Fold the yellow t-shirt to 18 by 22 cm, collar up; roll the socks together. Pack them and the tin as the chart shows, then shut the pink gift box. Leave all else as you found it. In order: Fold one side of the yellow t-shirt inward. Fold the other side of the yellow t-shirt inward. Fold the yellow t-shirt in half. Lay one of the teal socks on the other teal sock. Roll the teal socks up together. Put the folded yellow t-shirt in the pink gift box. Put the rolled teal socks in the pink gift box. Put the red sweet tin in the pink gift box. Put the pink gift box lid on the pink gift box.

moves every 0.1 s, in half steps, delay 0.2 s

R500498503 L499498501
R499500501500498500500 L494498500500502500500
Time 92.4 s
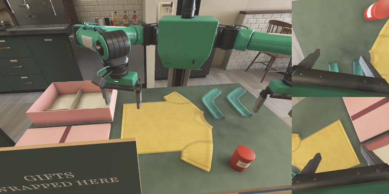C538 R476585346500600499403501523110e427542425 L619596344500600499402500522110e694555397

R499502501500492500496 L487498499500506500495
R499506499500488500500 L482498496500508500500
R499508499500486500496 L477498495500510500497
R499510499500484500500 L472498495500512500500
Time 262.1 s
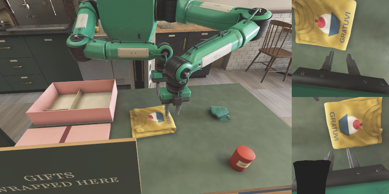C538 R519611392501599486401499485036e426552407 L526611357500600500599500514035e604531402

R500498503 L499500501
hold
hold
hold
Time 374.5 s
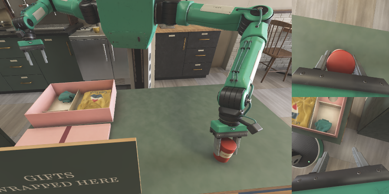C538 R338585444514593466412496452065e329514554 L572624319502593463400500495055e612529410

hold
L500496503
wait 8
L493492504
L486484509
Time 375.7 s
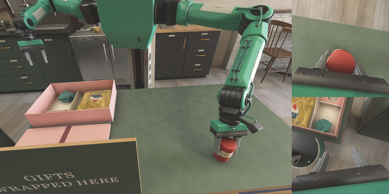C538 R338585444514593466412496452065e329514554 L572624319502593463400500495055e612529410

L482480510500502500500
L481480512
L476478513499502501500
L473478513499502501500e497488494
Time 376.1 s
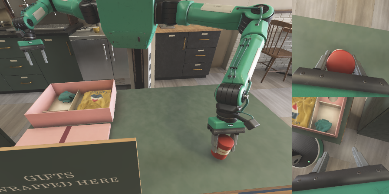C538 R338585444514593466412496452065e329514554 L568621321502593463400500496055e613528411

L469480512500504500500
L465482514500504500500
L461482515500504500500
L457482517500506500500
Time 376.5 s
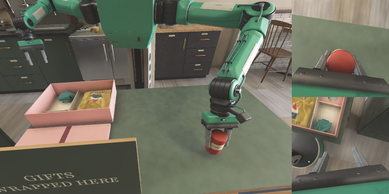C538 R338585444514593466412496452065e329514554 L562617323501593462400500498055e613526411

L454482517500506500500
L451482517500506500500
L447482518500506500500
L444482519500506500500e484494482
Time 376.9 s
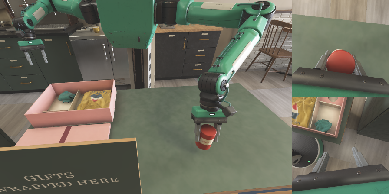C538 R338585444514593466412496452065e329514554 L552614327500593462400500502055e611525409

L443482520500508500500e481492479
L440484520501508501500e480492478
L438484519501506501500e478494477
Re499506499 L436484522500506500500e471494475
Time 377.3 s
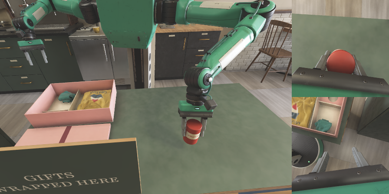C538 R338585444514593466412496452065e328513554 L538610331497593463400500508055e607524405

L434482523499508501500e474492475
L433480524500508500500e472492474
Re497502494 L434478523500508500500e467492474
L433480524500508500500e462492470
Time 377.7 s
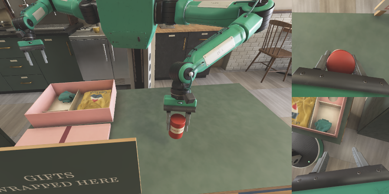C538 R338585444514593466412496452065e329514554 L525607335495593463401500512055e603523401

L431478526500508500500e465496473
L429474526500508500500e460488470
L429476529500508500500
L429476529499508501500
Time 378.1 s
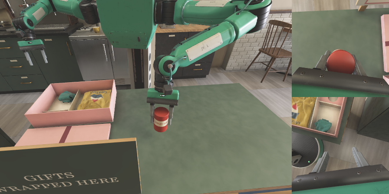C538 R337585444514593466412496452065e329515554 L510603340493593463402500518055e596521395

L430476527500510503500
L429476529501510501500e450488472
L427478527500508500500e438486469
L424480528500508500500e440492471
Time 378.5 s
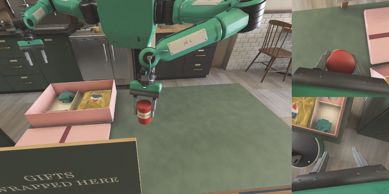C538 R337585444514593466412496452065e329514554 L494598346490593464403500525055e586519389

L424482528500510500500e440494473
L427484527500510500500e436492475
L426488526499508501500e431496476
L424492525499508501500e430502478
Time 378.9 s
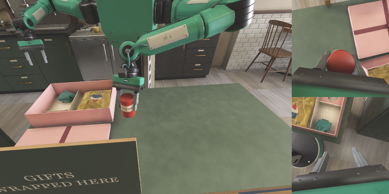C538 R337585444514593466412496452065e329515554 L476594352488593464405500532055e573517382

L424496525500508500500e430502481
L426496523501508501500e425502484
L423496523500508503500
L423496523499508501500
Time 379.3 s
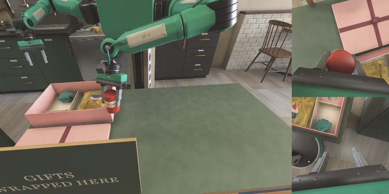C538 R337585444514593466412496452065e329515554 L457593358486593466407500538055e554516377

L426498523500508500500
L426496523500508500500e428504495
L427498522499506501500e426500499
Re498502496 L427498522499506501500e428504501
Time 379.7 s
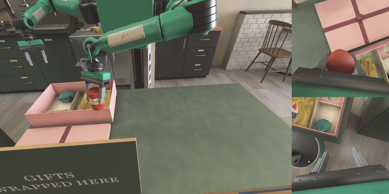C538 R337585444514593466412496452065e329514554 L439593363484593466410500543055e538517375

L428496523500508500500e431508503
L430494522500508500500e431506506
L431498520500506503500e431508509
L433496519500506503500
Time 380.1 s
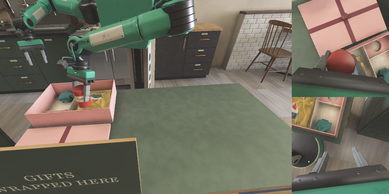C538 R337585444514593466412496452065e329514554 L425593367483593467412500548055e525518375

L435496519499506501500
L438498519500506500500
L438498519500506500500
L441496516499506501500
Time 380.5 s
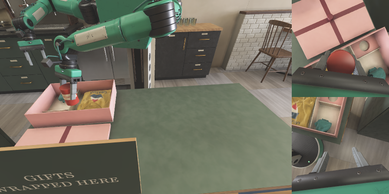C538 R337585444514593466412496452065e329514554 L407593372481593468415500552055e508521379

L442496517499506501500e443506520
L444496516499506501500e447504521
L444498513e444506524
L442502509500504500500
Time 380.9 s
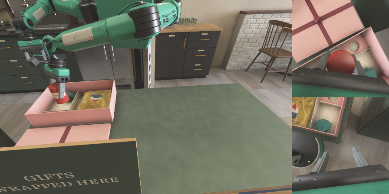C538 R337585444514593466412496452065e329514554 L394593375479593469417500556055e496522383

L442508506500504500500
L446512504500504503500
L456512503500504503500
L467514499499504501500
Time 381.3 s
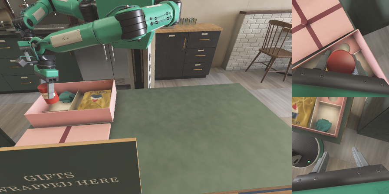C538 R337585444514593466412496452065e329515554 L382595376479593470418500558055e487525387

L480516501
L493518502500502500500
L499522501
L501524501e490514507
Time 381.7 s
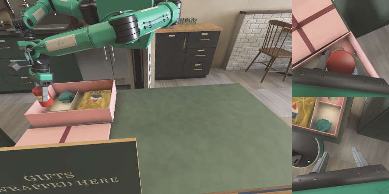C538 R337585444514593466412496452065e329515554 L375600376477593470420500560055e479530392

L500524503e489508509
L502522504e490514507
L503512503
hold
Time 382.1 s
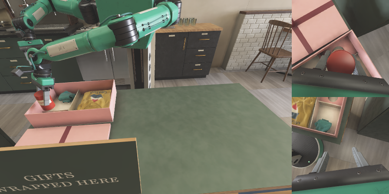C538 R337585444514593466412496452065e329514554 L375605376477593470420500560055e478532393

hold
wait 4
L504496501
hold
hold
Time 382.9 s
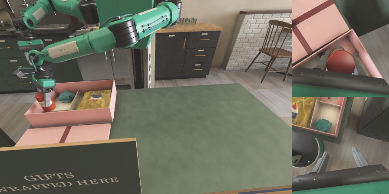C538 R337585444514593466412496452065e329514554 L375606376477593470420500560055e478533393

hold
L500502500
L497510500
L496518499
L496522499497500500500
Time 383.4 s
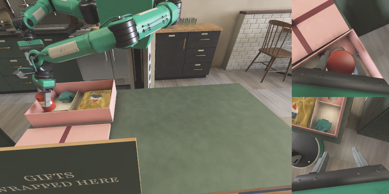C538 R337585444514593466412496452065e329514554 L375607376477593470420500560055e478533393

L497526497
L501528499
L503528500
L503524500
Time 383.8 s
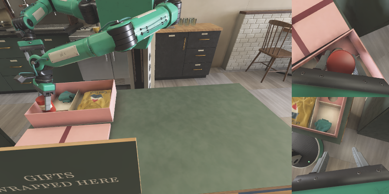C538 R337585444514593466412496452065e329514554 L374612375478592469420501560055e476537395

L503520503
L503514503
L501506501
hold
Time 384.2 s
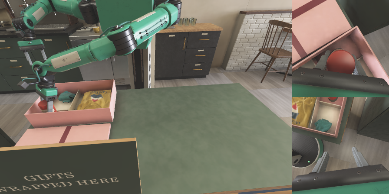C538 R337585444514593466412496452065e329514554 L374618375478592469420501560055e475541396

L503496503
hold
hold
L503500500
L504502498
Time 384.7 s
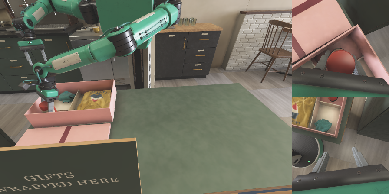C538 R337585444514593466412496452065e329514554 L374620375478592469420501560055e475542397

L503504500
L504506501
L503508503e492504506
L503508503e492504506
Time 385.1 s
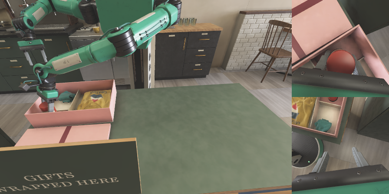C538 R337585444514593466412496452065e329514554 L374621374478592469420501560055e475543397

L501508501e493508507
L503508500e493510507
L504506501e492508506
L503504503
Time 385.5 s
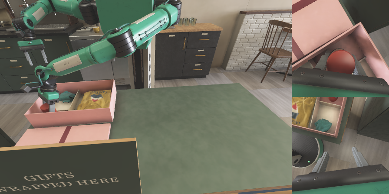C538 R337585444514593466412496452065e329514554 L374623374478592469420501560055e475544398

L503504503
L501504501
L501504501
L503502503
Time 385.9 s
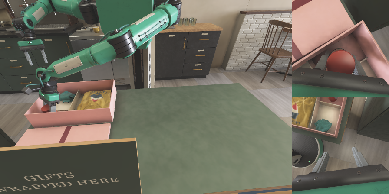C538 R337585444514593466412496452065e329514554 L374625374478592469420501560055e474545398

L503496503
hold
hold
hold
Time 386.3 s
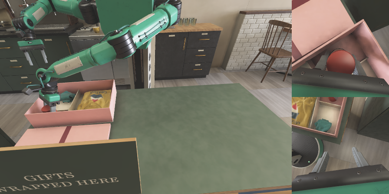C538 R337585444514593466412496452065e329514554 L374626374478592469420501560055e474545398

hold
hold
L503498500500500500510
hold
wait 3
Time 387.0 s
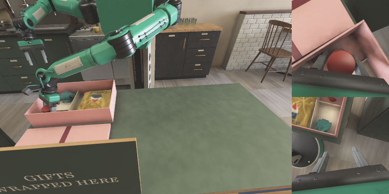C538 R337585444514593466412496452065e329514554 L374626374478592469420501560065e474546398

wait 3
L504490507
L507482510501500501500
L507472510
L510464510500500500503
L513454515
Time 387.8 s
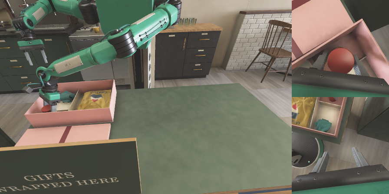C538 R337585444514593466412496452065e329514554 L375623375477593470420500560065e476543397

L515448519500500500504
L515442519e514460485
L516436521500500500504e514458485
L519436521e512460487
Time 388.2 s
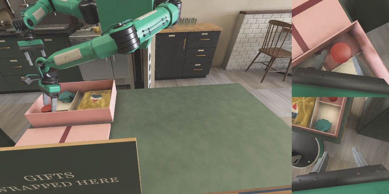C538 R337585444515593466412496452065e329514554 L377612379477592470420500560072e479536393

L518442519e512464490
L510462512
hold
hold
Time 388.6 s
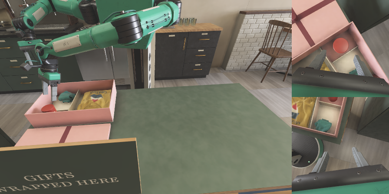C538 R337585444514593466412496452065e329514554 L380601383477592469420500560076e482529390

hold
L514494505500504500500
L529490508499506501503
L538488509499508504500
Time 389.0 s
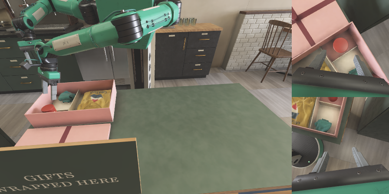C538 R337585444515593466412496452065e329514554 L380600383477593470420500560076e483528390

L546488510499512504504
L551486510499514504500
L558484511499514504503e560482474
L565486512499516504500e562482476
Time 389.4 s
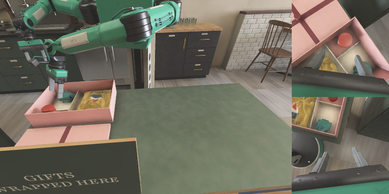C538 R337585444515593466412496452065e329514554 L390598385472591471426498567081e494526383

L570490514499518504500e573488475
L575494513497518506500e576490478
L580496515497516506505
L582498515497518506500
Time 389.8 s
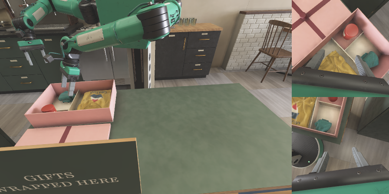C538 R337585444515593466412496452065e329514554 L403596387465590473434497575084e506522379

L585498512496518507503
L589500513496518507500e595498493
L592500513496520507503e600494499
L592500513496520507500e606498504
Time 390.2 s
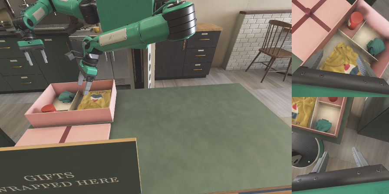C538 R337585444515593466412496452065e329514554 L422596390457587476445496584092e527522375

L592502513496520507503e605498511
L591502512495520506500
L592502510495518506503
L591504512496518507500
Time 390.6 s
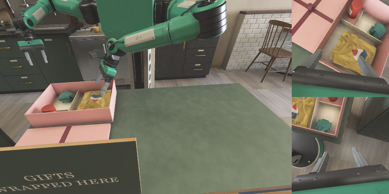C538 R337585444515593466412496452065e329514554 L444596393448583480461497592098e556521377

L587506510496518507500
L584508510497516506500e595492543
L581512511499514507504e588488547
L575514508497514506500e581494549
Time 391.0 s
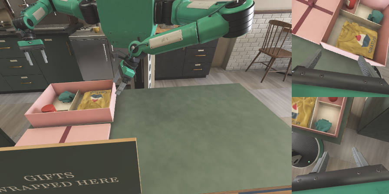C538 R338585444514593466412496452065e329514554 L461597394442580485473499596101e575522383

L571516507499512504500e572498549
L565518507499510504500e568498548
L562518507499510504504e567508552
L554516507499510504500e555516549
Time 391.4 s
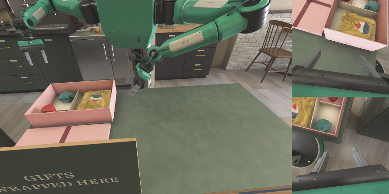C538 R337585444515593466412496452065e329514554 L477601396437577490482499598105e594520394

L547514506499508504500e546510544
L538512503497506503500e536512537
L530510503499506501500e529510530
L517504502e515508517
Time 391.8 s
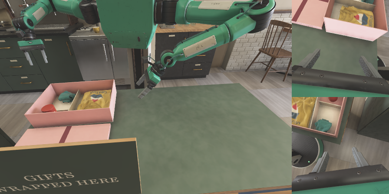C538 R338585444514593466412496452065e329514554 L489604397434575493489500599109e607522405

Le503500503
L501500501
hold
hold
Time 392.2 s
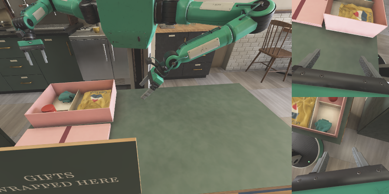C538 R337585444514593466412496452065e328514554 L492605397434575494491500600109e611524409

L501498501
R504498496
R510498487501502501500
R514498477
R518498470503502500500
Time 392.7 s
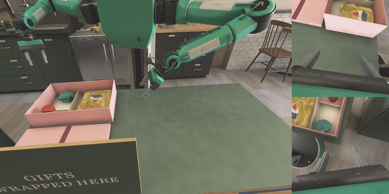C538 R338585442514593466412496453065e327515552 L492605397434575494491500600109e611524409

R520498464503504500500
R524500460504504501500
R526500455504506501500
R527500451504506501500
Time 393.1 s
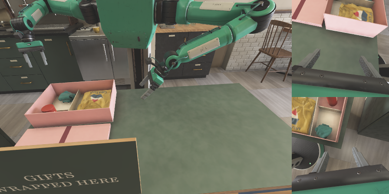C538 R342585435513594468411497454065e324516546 L492606397434575494491500600109e611524409

R531500447504506501500
R534500444506506503500
R537500441506506503500
R537500438504506501500
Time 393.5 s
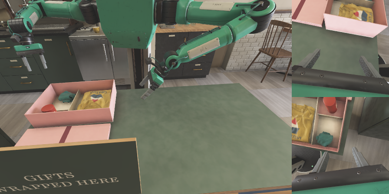C538 R349585422511595471409498459065e316523526 L492605397434575494491500600109e611524409

R538502437504506501497
R541502434506506503500
R543502431507508501500
R542502430507508501500e507524391
